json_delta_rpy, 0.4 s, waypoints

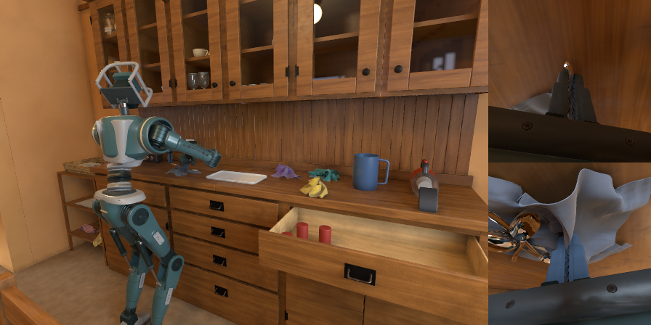R 443 54 207, 10 54 -83, -99 17 -1, 2. L 490 244 237, -2 -3 -100, 96 -28 -1, 6. Base. Camera -770 -1289 599, 80 56 -20, 57 -82 -3

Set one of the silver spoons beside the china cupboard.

{"right": {"position": {"x": -0.1, "y": -2.5, "z": -0.7}, "rotation": {"roll": -0.4, "pitch": 0.2, "yaw": 0.0}, "grip": 0.00}, "left": {"position": {"x": 2.3, "y": 10.8, "z": 1.0}, "rotation": {"roll": 0.2, "pitch": -0.2, "yaw": 0.2}, "grip": 0.00}, "base": {"forward": 0.3, "left": -0.8, "turn_left": 0.0}}
